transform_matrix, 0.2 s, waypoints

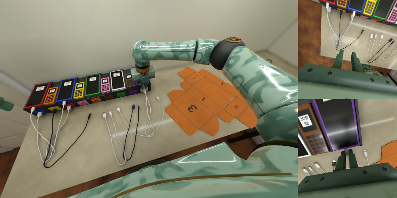R 548 -98 837, 2 0 -100, 0 -100 0, 11. L 411 330 1035, 1 0 -100, 0 -100 0, 25. Base. Camera 175 -20 1267, 54 -16 -83, -28 -96 0
right matrix: 1.000 -0.003 0.016 0.548 -0.003 -1.000 -0.003 -0.098 0.016 0.003 -1.000 0.837; gripper: 0.011
left matrix: 1.000 -0.002 0.006 0.411 -0.001 -1.000 -0.003 0.330 0.006 0.003 -1.000 1.035; gripper: 0.025
base: 0.000 0.000 0.000

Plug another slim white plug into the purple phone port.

right matrix: 1.000 -0.001 0.018 0.548 -0.001 -1.000 -0.003 -0.098 0.018 0.003 -1.000 0.838; gripper: 0.021
left matrix: 1.000 -0.002 0.006 0.412 -0.002 -1.000 -0.003 0.331 0.006 0.003 -1.000 1.034
